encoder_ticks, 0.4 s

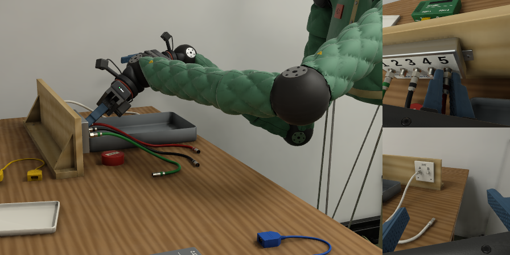R joints 1 16 14 125 57 -49 136, 725 -348 136, 91 41 -7, 41 -87 26, 110. L joints 66 35 -79 100 13 -92 -122, 911 171 82, 74 41 -54, 15 -88 -46, 11. Torso joints 641. Camera 978 1631 452, -21 -94 -25, -98 22 0
2060,2228,2212,3466,2693,1492,3593,110,2800,2442,1148,3190,2191,998,665,11,641

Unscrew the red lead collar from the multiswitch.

2062,2228,2211,3464,2692,1492,3593,110,2632,2525,1364,3248,2264,1366,991,0,641
